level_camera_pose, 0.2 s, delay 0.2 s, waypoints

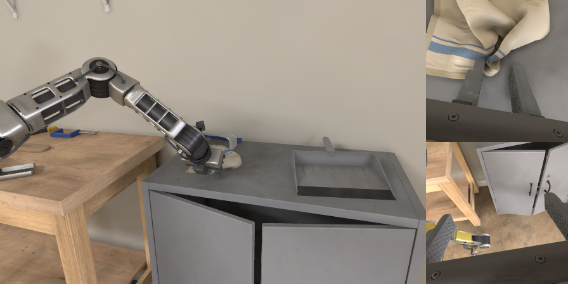R -318 71 266, 27 56 78, 95 -5 -30, 110. L -12 390 883, 26 70 67, 93 0 -37, 30. Camera 1306, -1 32 95, 100 3 0
R420518317527556578595495470110 L497597471526570567593500463030

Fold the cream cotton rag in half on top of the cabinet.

R421518317527556578595495470110 L495598471526571566593500463008
